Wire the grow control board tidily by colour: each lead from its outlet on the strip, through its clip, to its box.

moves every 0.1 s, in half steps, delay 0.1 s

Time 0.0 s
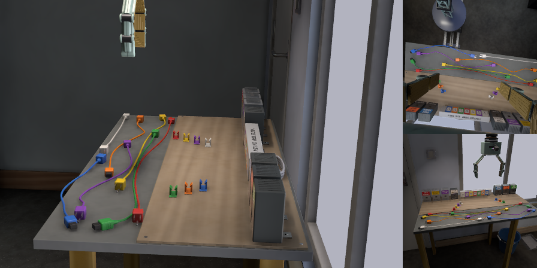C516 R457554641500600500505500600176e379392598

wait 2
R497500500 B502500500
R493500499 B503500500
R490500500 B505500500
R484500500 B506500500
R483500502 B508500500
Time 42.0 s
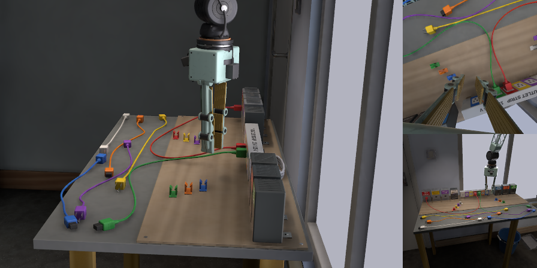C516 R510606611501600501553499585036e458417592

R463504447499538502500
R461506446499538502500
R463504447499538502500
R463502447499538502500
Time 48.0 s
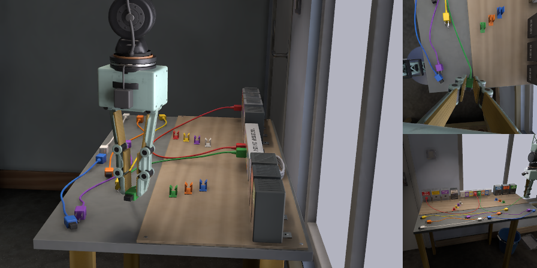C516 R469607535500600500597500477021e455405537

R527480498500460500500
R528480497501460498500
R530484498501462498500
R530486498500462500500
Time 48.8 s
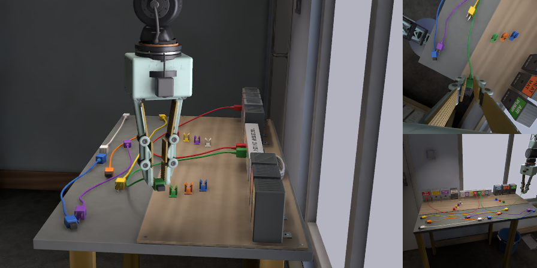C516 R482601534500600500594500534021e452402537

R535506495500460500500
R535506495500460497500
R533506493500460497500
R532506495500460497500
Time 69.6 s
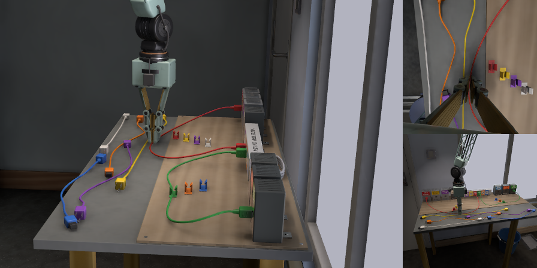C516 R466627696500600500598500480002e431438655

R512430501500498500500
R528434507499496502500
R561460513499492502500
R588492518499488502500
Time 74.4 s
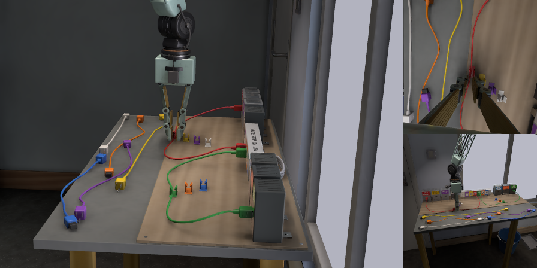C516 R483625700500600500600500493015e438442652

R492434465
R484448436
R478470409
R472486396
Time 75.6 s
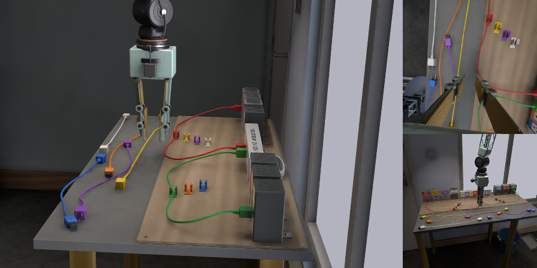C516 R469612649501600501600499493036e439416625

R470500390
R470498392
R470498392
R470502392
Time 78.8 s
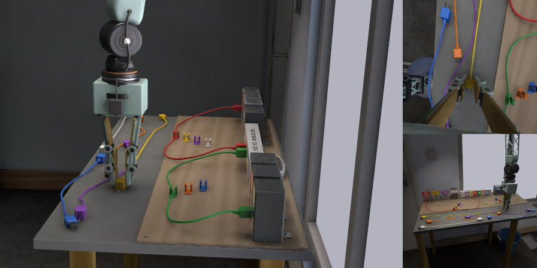C516 R454625596500600500600500493021e461423599

R506446502500496500500
R524432509500484500500
R546440516500472500500
R558450520499464502500
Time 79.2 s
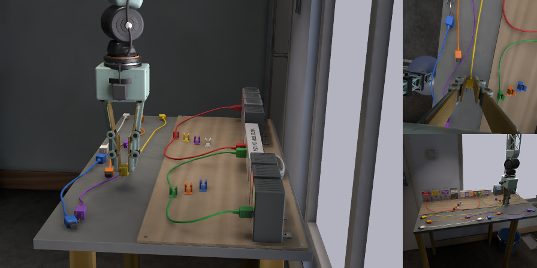C516 R457615597501600500600499500021e454414596

R562454521500462500500
R563460524501460498500
R560462524501460498500
R558468530501462498500
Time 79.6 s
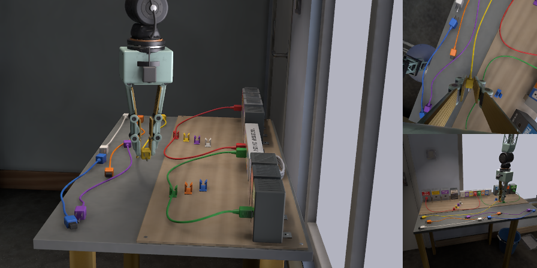C516 R470606602499600500596501528021e448406593

R555478536501462498500
R552490547501462498500
R549496554500462497500
R545502559500462497500
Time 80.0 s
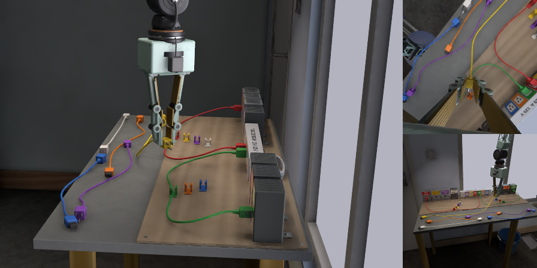C516 R481602610499600500585501553021e446405594

R546506562501462498500
R546508562501462498500
R543508562504462498500
R543506562504462498500
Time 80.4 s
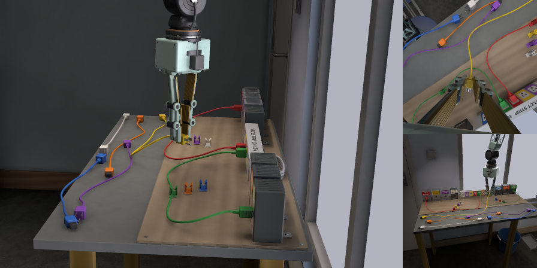C516 R491603622499600499567502575021e448410601

R544508560502462497500
R544508563501462498500
R544508563501462498500
R546508562503462500500
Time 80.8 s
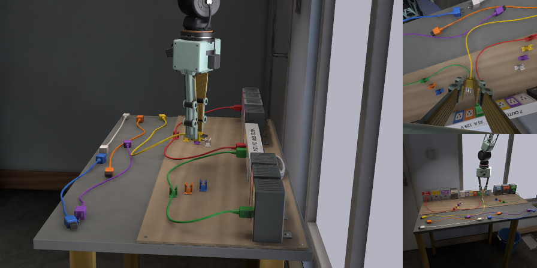C516 R500604635499600499544502590021e450416608

R544510563504460498500
R544508563502460497500
R547510560502464497500
R554522548502472497500
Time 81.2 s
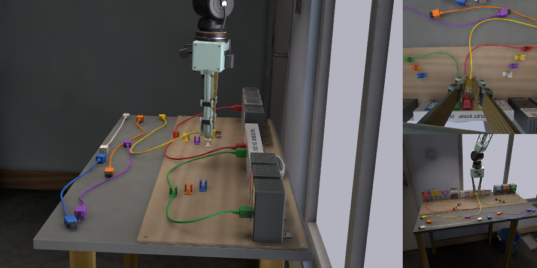C516 R509606648499600499517501599021e453423614

R559536532504480498500
R554542515504488498500
R543536504502496497500
R523522500
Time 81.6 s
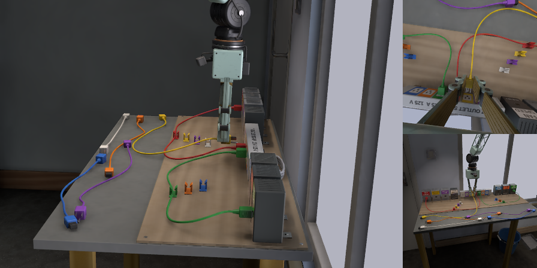C516 R520613654498600499503501600021e459433618

R508508499
hold
hold
hold
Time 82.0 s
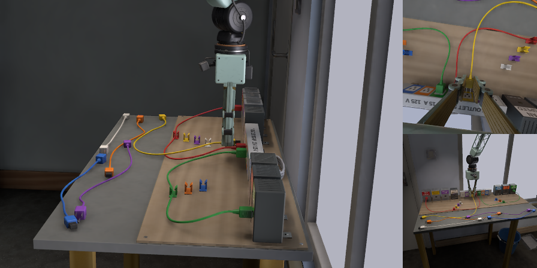C516 R522615654500600500504500600021e461436618

R514498498
R527498498
R532500498501500498500
R530502498
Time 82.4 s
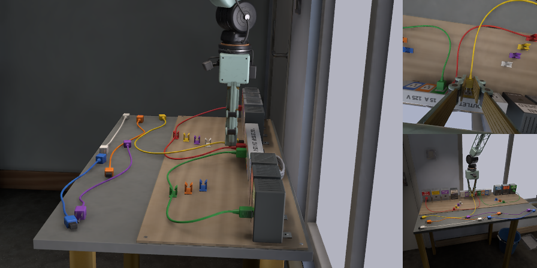C516 R525614654500600500504500600021e462437618

R521500499501500496500
hold
hold
hold
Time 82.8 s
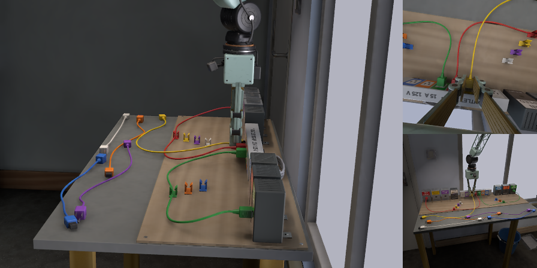C516 R528615653500600500504500600021e463438617

R517500501501500496500
R528500500501500493500
R536500500
R540500501500502490500
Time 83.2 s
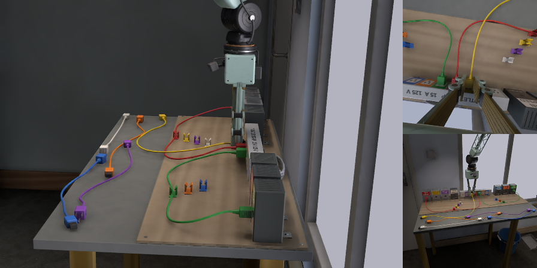C516 R529615653501600500503500600021e463439617

R536500500
hold
hold
R532500502
R522500502501500493500
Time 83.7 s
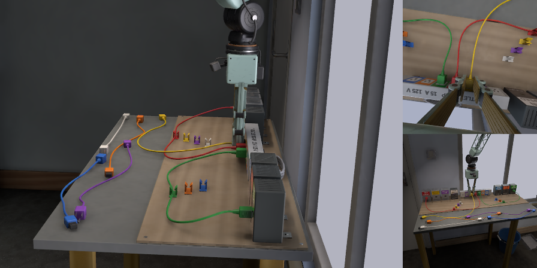C516 R530614653500600500504500600021e464440617

R513500503501500496500
R504500501501502498500
R497500500500502500500
R496500499
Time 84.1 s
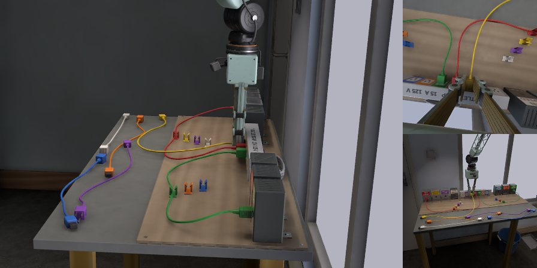C516 R530614653500600500504500600021e464439617

hold
hold
R497500498500502500510
hold
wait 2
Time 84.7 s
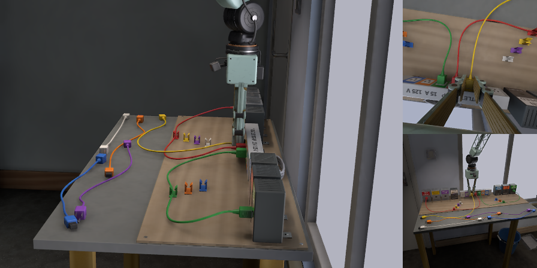C516 R530615653500600500504500600027e464439617

hold
hold
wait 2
R489478501
R477456507500496500505
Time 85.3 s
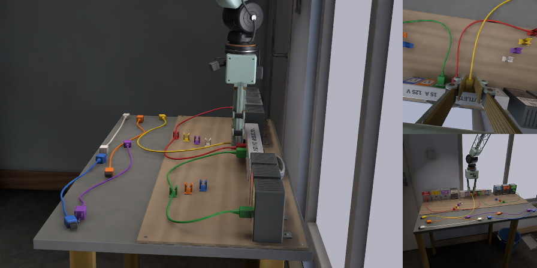C516 R529614653500600500504500600031e463439617

R462448531500486500500
R454466558500474500500
R455488576499466502500
R455500582499462502500
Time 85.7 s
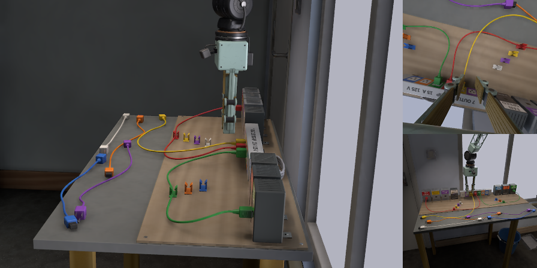C516 R521606661501600501492500600036e457431619

R460506583500462500500
R459508585500462500500
R460504583501462498500
R460506583502462501500
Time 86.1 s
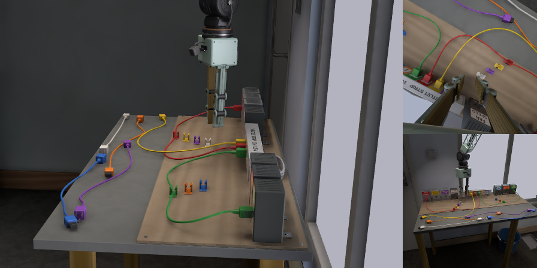C516 R513606679501600499465501594036e451433630

R458506582502460501500
R459504585503462500500
R457506583503462500500
R458506582503462500500
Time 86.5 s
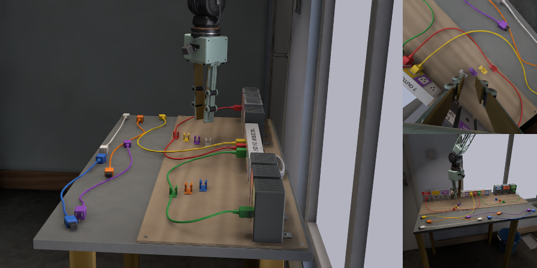C516 R504608696501600500440501580036e445436641

R460506583503462500500
R460506583503462500500
R460504583503462500500
R457506583503462500500
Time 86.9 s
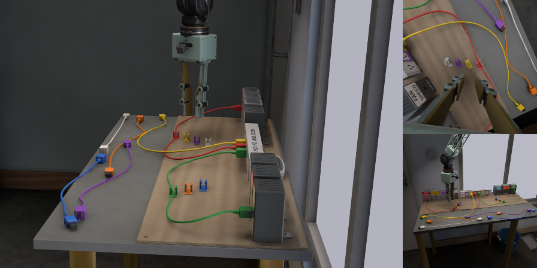C516 R496609713501600500421501561036e439440651

R457506583503462500500
R460506583504462501500
R460506583504462501500
R460508583503462500500
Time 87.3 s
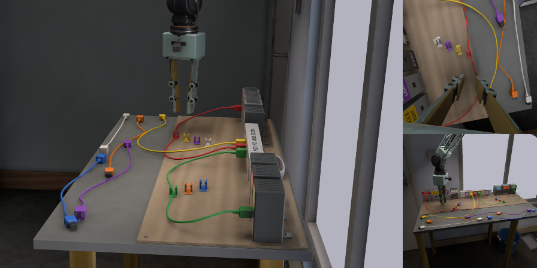C516 R488610730501600501407500537036e432445660

R459506585503462500500
R458506582503462500500
R458508582504462501500
R458510582504462501500
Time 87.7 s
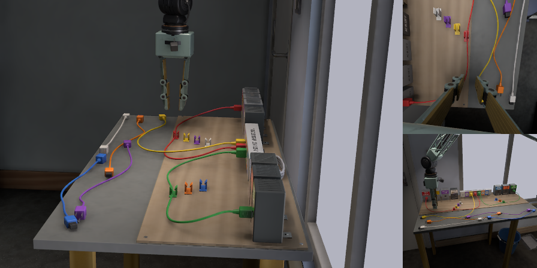C516 R479611747500600501400500510036e426453669

R462518580504462501500
R462526577503464500500
R469526562503470500500
R478522547506478499500
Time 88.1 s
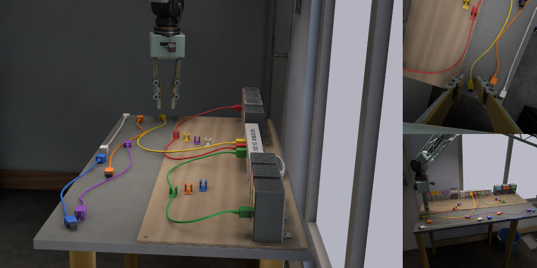C516 R471615763499600501401500483036e421463677

R490514523504488501500
hold
R501500498503500500500
R501500498
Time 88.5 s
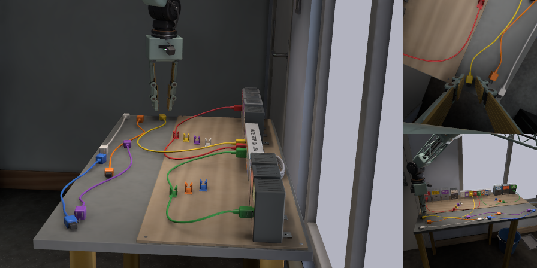C516 R469617768499600503403500476036e419468681

hold
R502504501
R503516500500496500500
R501534498500494500500
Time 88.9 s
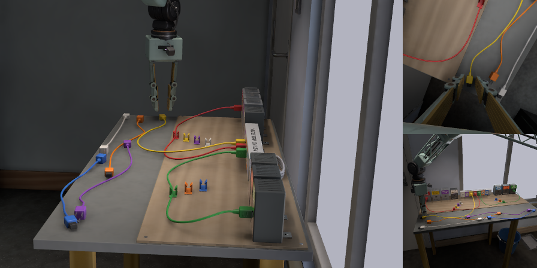C516 R469618768499600503403500475036e419467680

R501540498
R501536498
R500518500
hold
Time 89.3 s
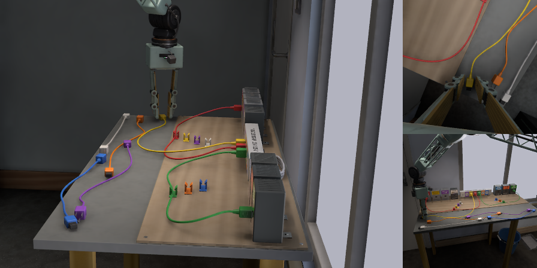C516 R470625767499600503404500473036e420472682

hold
R500500500500500500464
hold
hold
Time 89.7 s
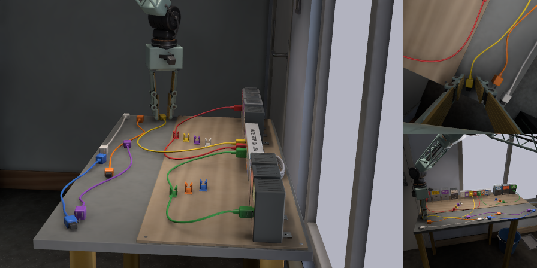C516 R469625767499600503404500473032e420473682

hold
hold
hold
hold
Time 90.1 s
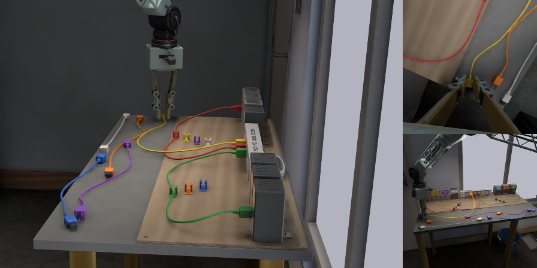C516 R469625767499600503404500473021e420473682

hold
R501472498
R504448498500504500500
R515436497500516500500
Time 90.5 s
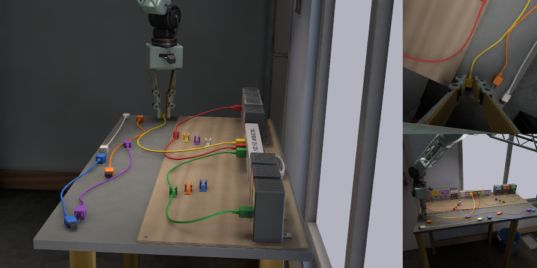C516 R470623767499600504404500473021e420472681

R527448495499530502500
R533464493499538502500
R535468495500538500500
R535474495500538500500
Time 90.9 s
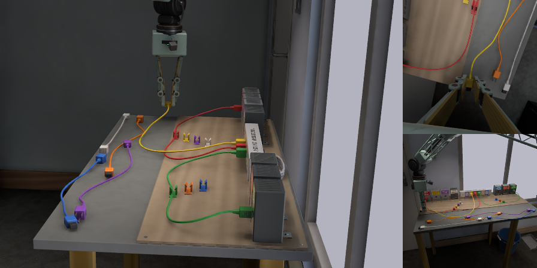C516 R475612766500600504400500494021e421466678

R535476495500538500500
R533472493500538500500
R533474493500538500500
R533474493498540499500
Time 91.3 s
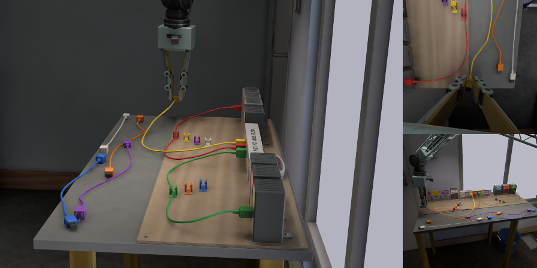C516 R482607765500600504402500522021e424464676

R535476492498538499500
R534480489498538499500
R536486487500538500500
R535494485500538500500
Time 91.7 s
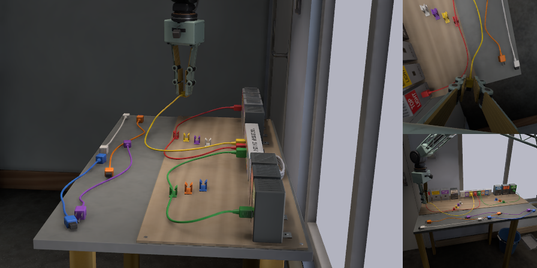C516 R489602763502600503412500548021e427464674

R535498482500538500500
R536502480501538498500
R536504477501538498500
R537506476501538498500
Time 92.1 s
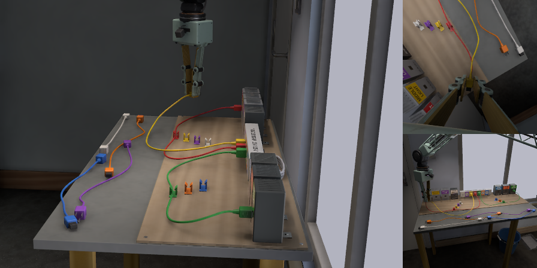C516 R496602759502600503429500570021e431465672

R537506476498538499500
R537506476498538499500
R536506477498538499500
R536506477501538498500
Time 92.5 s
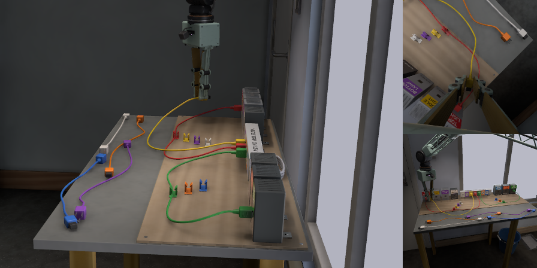C516 R504603754503600502451500587021e435467669

R537506476501538498500
R535508475500538500500
R534506476500538500500
R536508477500538500500
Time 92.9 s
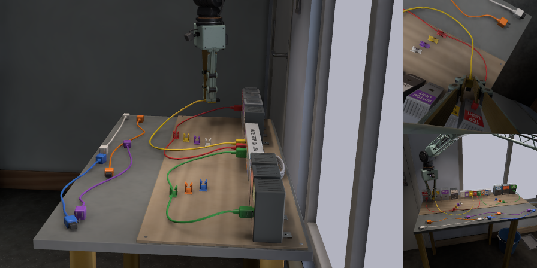C516 R511604749503600501477500597021e439468667

R539510477500536500500
R549522480500530500500
R555536485498522499500
R553542491500512497500
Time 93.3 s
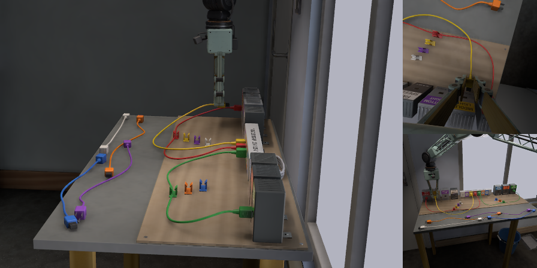C516 R520607745503600500501500600021e444473665

R542538498
R523522500502500497500
R509508502
hold
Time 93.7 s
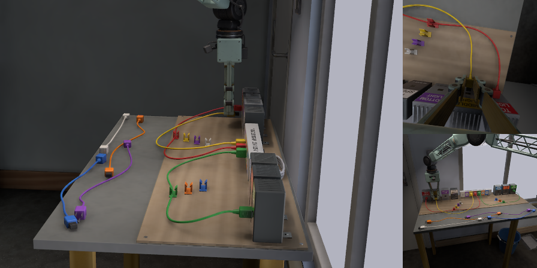C516 R527614744503600500504500600021e449485664

hold
hold
R511500499
R522500497
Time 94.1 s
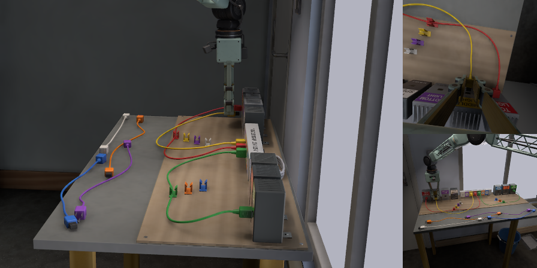C516 R527614744504600500504500600021e449484664

R530502498500500500500
R526502500
R518498499
R512498501501500496500
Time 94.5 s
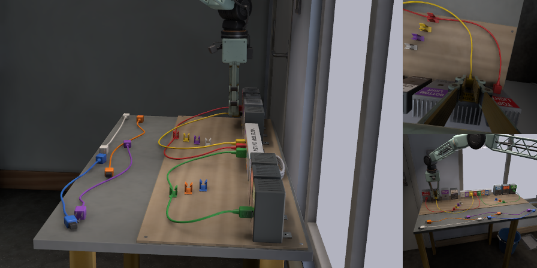C516 R532614744503600500504500600021e451490663

hold
R507498501
hold
R516498500501500496500
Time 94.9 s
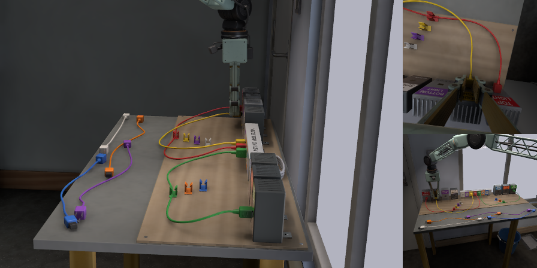C516 R532614744504600500504500600021e451490663

R526498500501500493500
R533498500499500492500
R536498500
R533498500502498491500
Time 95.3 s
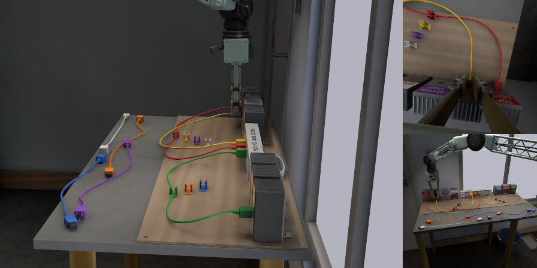C516 R533614744504600499505501600021e452493664

R530500501503498490500
hold
hold
R520498501502498491500
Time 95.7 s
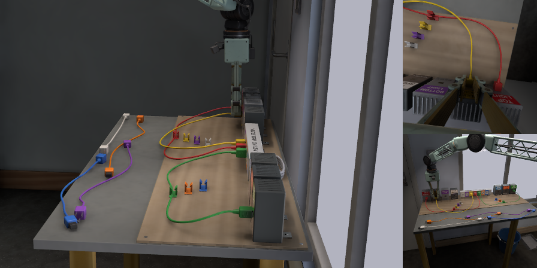C516 R533614744504600499505501600021e452495664

R512498501502498494500
R502498501502498497500
R496498499502498501500
R497498498
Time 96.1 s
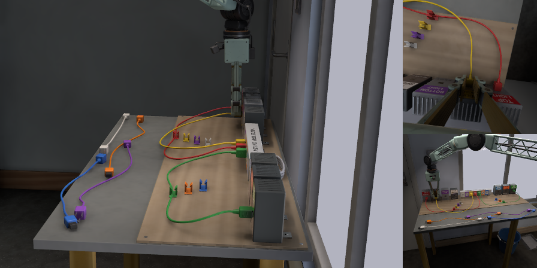C516 R533614744504600500505500600021e452492663

hold
hold
hold
R497498498500500500510
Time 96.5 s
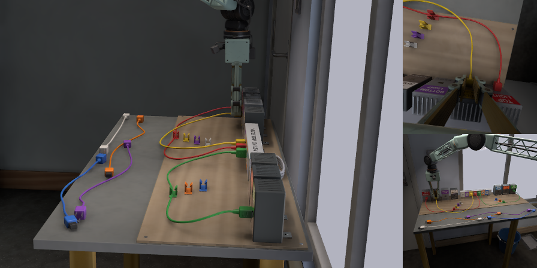C516 R533614743503600500504500600021e452492663

hold
hold
R499500502
hold
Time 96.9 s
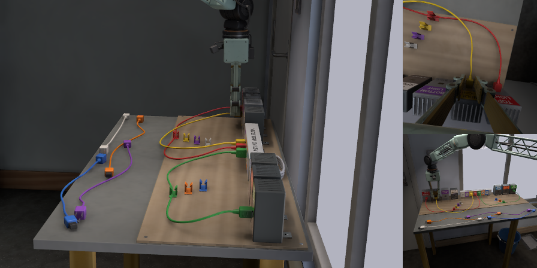C516 R533614743503600500504499600031e452491663

hold
hold
R488474499
R474450497499504502481
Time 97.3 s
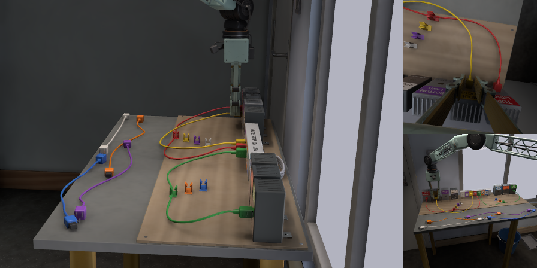C516 R533614744503600500504500600031e452491663

R457444484499516502500
R446472468499530502500
R442496457499538502500
R444500455500540503500
